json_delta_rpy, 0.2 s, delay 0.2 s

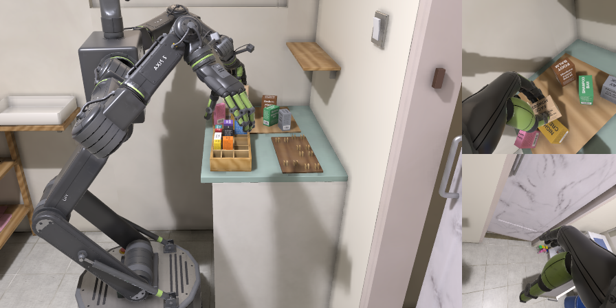R 318 -443 343, -1 -1 -100, 79 -62 0, 96, tips 15 -12 123, 21 106 124, 4 106 125, -13 107 122, -28 104 102. L 487 307 188, 20 -7 -98, -37 -93 -1, 21, tips 16 -29 125, 22 -65 127, 4 -65 126, -10 -40 67, -22 -39 60. Base. Camera 187 -1338 708, 13 88 -45, 99 -15 0

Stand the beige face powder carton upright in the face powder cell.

{"right": {"position": {"x": -0.1, "y": -0.4, "z": -0.1}}, "left": {"position": {"x": -17.4, "y": -43.0, "z": 4.5}, "rotation": {"roll": 0.1, "pitch": -0.2, "yaw": -8.0}, "grip": 0.06}}
